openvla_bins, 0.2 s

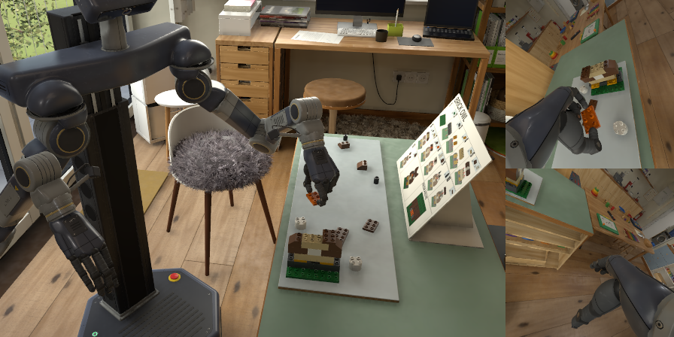R -330 214 1018, 0 86 51, 76 33 -55, 96, tips 15 -12 123, 21 106 124, 4 106 125, -13 107 122, -28 104 102. L 164 82 1287, 1 85 53, -33 -50 80, 27, tips 17 -19 107, 17 -76 108, 6 -45 63, -10 -43 56, -22 -42 51. Base. Camera 1601, 0 -86 -51

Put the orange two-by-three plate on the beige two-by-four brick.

128 128 128 128 128 128 255 128 128 128 128 128 128 128 128 128 128 128 128 128 128 128 123 145 87 128 165 151 31 128 128 128 128 128 128 128 128 128 128 128 128 128 128 128 128 128 128
